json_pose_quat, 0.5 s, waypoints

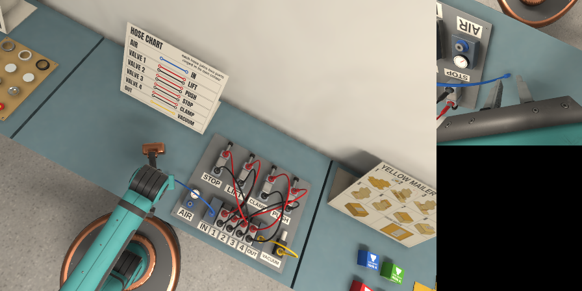R 410 105 118, 15 6 -99, -77 64 -7, 30. Base. Camera 369 -26 961, 33 9 -94, 68 -72 17
{"arm": {"position": [0.410, 0.105, 0.118], "rotation": [0.080, -0.425, 0.902, -0.002], "gripper": 0.030}, "base": [0.000, 0.000, 0.000]}

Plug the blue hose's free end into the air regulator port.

{"arm": {"position": [0.442, 0.167, 0.077], "rotation": [0.008, -0.731, 0.682, 0.011], "gripper": 0.032}}
